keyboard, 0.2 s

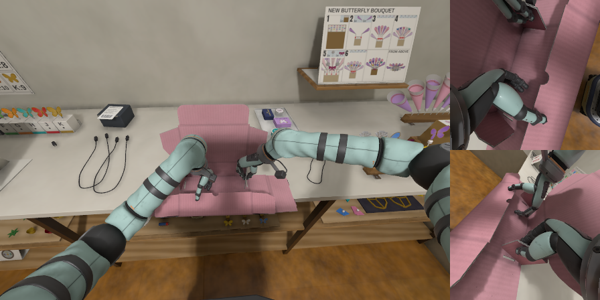R 76 492 367, 1 100 0, -97 0 26, 0, tips 13 32 104, 18 41 105, 7 42 103. L -71 522 326, -20 90 -39, -40 -44 -80, 61, tips 17 4 104, 18 -68 105, 3 -70 105. Base. Camera 1368, 1 70 71, 100 -1 0

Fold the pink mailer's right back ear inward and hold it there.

R> a2 f3 s3 e2 L> x15
